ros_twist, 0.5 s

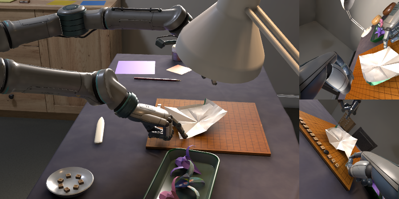R 667 168 745, 22 3 -97, 84 50 21, 0, tips 33 78 94, 29 110 116, 5 29 74, -8 26 69, -19 29 64. L 734 392 847, 39 -9 -92, -73 57 -36, 0, tips 24 -47 83, 17 -53 120, 6 -38 90, -9 -32 80, -21 -34 77. Camera 964 -618 1255, -35 84 -42, 92 39 0

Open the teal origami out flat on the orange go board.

right_twist: {linear: {x: 0.000, y: 0.022, z: 0.050}, angular: {x: 0.00, y: 0.00, z: 0.00}}
right_gripper: {position: 0.000}
right_thumb: {thumb_x: 0.000, thumb_y: 0.000, thumb_z: 0.000}
right_index: {index_x: -0.002, index_y: 0.005, index_z: 0.000}
right_middle: {middle_x: 0.000, middle_y: 0.000, middle_z: 0.000}
right_ring: {ring_x: 0.000, ring_y: 0.000, ring_z: 0.000}
right_little: {little_x: 0.000, little_y: 0.000, little_z: 0.000}
left_twist: {linear: {x: -0.011, y: -0.019, z: -0.023}, angular: {x: 0.04, y: 0.13, z: 0.39}}
left_gripper: {position: 0.000}
left_thumb: {thumb_x: -0.003, thumb_y: 0.002, thumb_z: -0.006}
left_index: {index_x: 0.000, index_y: 0.005, index_z: -0.001}
left_middle: {middle_x: 0.000, middle_y: 0.000, middle_z: 0.000}
left_ring: {ring_x: 0.001, ring_y: 0.000, ring_z: -0.002}
left_little: {little_x: 0.001, little_y: 0.004, little_z: -0.010}
